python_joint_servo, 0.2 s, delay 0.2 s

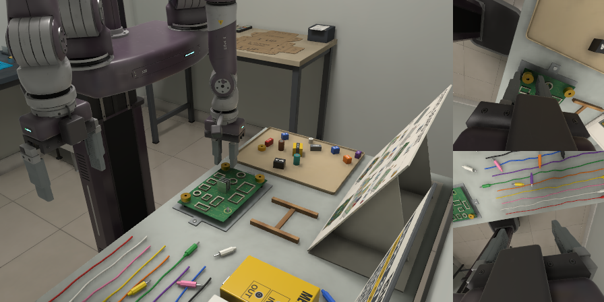R joints 45 16 29 107 0 29 -45, 299 -428 243, 0 1 -100, 0 -100 -1, 94. L joints -36 37 53 90 -112 0 -110, 297 17 47, 0 0 -100, 98 20 0, 35. Torso joints 824. Base. Camera 833 -739 606, -50 71 -50, 82 57 -2
right.servo_j([0.787, 0.273, 0.500, 1.875, 0.007, 0.498, -0.794])
right.gripper.move(0.094)
left.servo_j([-0.628, 0.637, 0.926, 1.572, -1.961, 0.000, -1.917])
left.gripper.move(0.035)
torso.move(0.824)
base.move(0.000, 0.000, 0.000)

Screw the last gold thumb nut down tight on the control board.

right.servo_j([0.786, 0.272, 0.500, 1.876, 0.006, 0.498, -0.792])
left.servo_j([-0.551, 0.528, 0.856, 1.752, -1.578, 0.005, -1.538])
